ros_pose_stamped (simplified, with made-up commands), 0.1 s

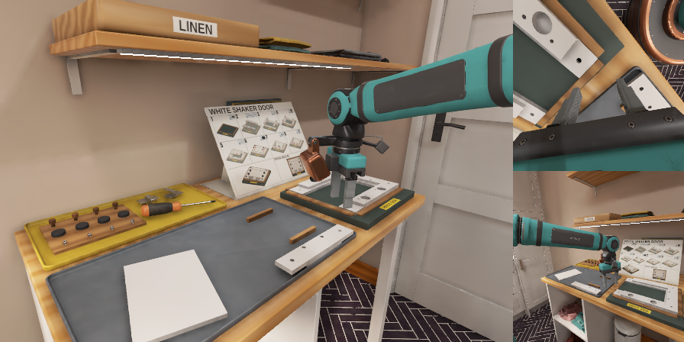R 544 87 69, 1 -1 -100, -100 -2 -1, 58. Base. Camera -92 430 352, 94 -18 -30, -19 -98 1
pose: {position: {x: 0.5439, y: 0.0868, z: 0.0685}, orientation: {x: -0.712, y: 0.702, z: -0.005, w: 0.001}}
gripper: {position: 0.0580}
base: {forward: 0.0000, left: 0.0000, turn_left: 0.000}

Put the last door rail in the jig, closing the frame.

pose: {position: {x: 0.4861, y: 0.1370, z: 0.0689}, orientation: {x: -0.798, y: 0.603, z: 0.001, w: 0.001}}
base: {forward: -0.0001, left: 0.0002, turn_left: 0.000}
